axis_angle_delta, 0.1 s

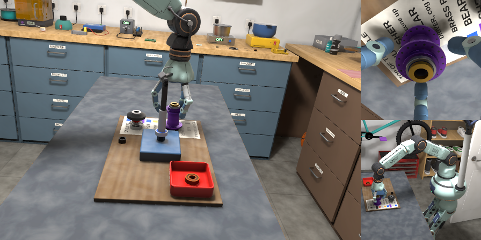R 585 240 931, -1 0 -100, -59 81 0, 68, tips 0 -42 146, 36 21 147, -36 21 147. Base. Camera 606 -622 1271, 0 92 -40, 99 4 9

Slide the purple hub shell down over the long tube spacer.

position: 0.0 0.0 0.0; gripper: 5.7; thumb: 0.0 0.5 0.1; index: -0.5 -0.3 0.0; middle: 0.5 -0.3 0.0
base: 0.0 0.0 0.0
